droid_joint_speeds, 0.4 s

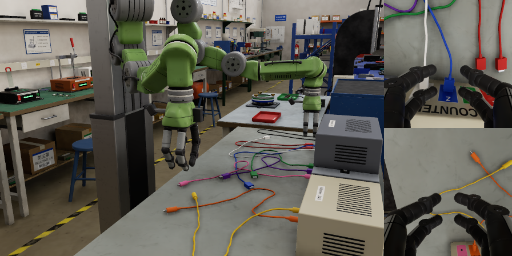R joints 41 -31 83 59 57 -144 -74, 358 -439 191, 0 0 -100, 0 100 0, 18, tips 18 -17 147, 18 17 147, -18 17 147, -18 -17 147. L joints 11 9 52 32 37 -113 -57, 574 292 101, 1 1 -100, -11 99 1, 33, tips 18 24 147, 18 -24 147, -18 -24 146, -18 24 147. Torso joints 800. Base. Camera 723 -1170 487, -40 88 -25, 91 41 -2

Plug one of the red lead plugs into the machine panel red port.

[0.01, 0.00, -0.01, 0.00, 0.00, 0.00, -0.01, 0.86, 0.000, 0.000, 0.000, 0.000, 0.000, 0.000, 0.000, 0.000, 0.000, 0.000, 0.000, 0.000, 0.36, 0.09, -0.12, -0.07, -0.05, 0.14, 0.01, 0.74, 0.000, 0.000, 0.000, 0.000, 0.000, 0.000, 0.000, 0.000, 0.000, 0.000, 0.000, 0.000, 0.001, 0.000, 0.000, 0.000]
